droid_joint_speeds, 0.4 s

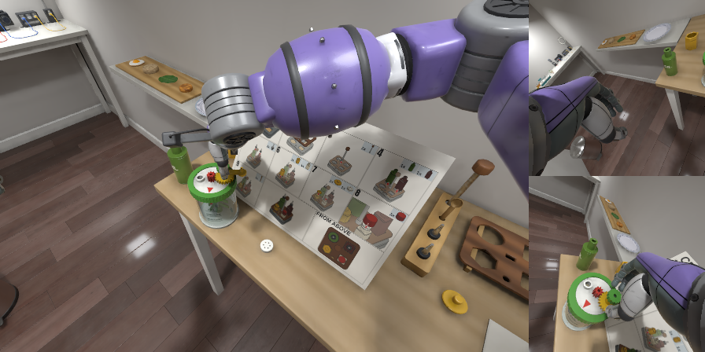R joints 110 27 -106 112 52 -72 94, 482 -6 1071, 4 5 -100, 100 3 4, 36, tips 15 21 124, 24 72 125, 6 72 125, -10 40 66. L joints 123 89 -100 130 70 -73 48, 392 333 1153, 0 0 -100, -100 -8 0, 28, tips 15 -25 124, 24 -68 125, 6 -68 125, -10 -41 66. Torso joints 521. Base. Head -12 46. Camera 104 -17 1418, 68 -14 -72, -21 -98 0

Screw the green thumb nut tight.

[0.14, 0.28, -0.19, -0.26, 0.95, 1.25, -2.23, 0.63, 0.000, 0.000, 0.000, 0.000, 0.000, 0.000, 0.000, 0.000, 0.000, 0.000, 0.000, 0.000, 0.01, 0.01, 0.01, 0.00, 0.01, -0.01, -0.01, 0.70, 0.000, 0.000, 0.000, 0.000, 0.000, 0.000, 0.000, 0.000, 0.000, 0.000, 0.000, 0.000, -0.003, 0.000, 0.000, 0.000, 0.00, 0.00]
